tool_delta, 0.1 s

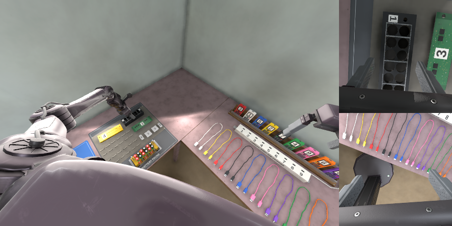R 429 352 156, 0 100 0, 94 0 -34, 110. L -287 746 520, 19 97 18, 68 0 -73, 70. Base. Head 20 54. Camera 1609, 0 82 58, 100 0 0

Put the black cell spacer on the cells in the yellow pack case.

R500500500 L501500503500500500499 B500500500
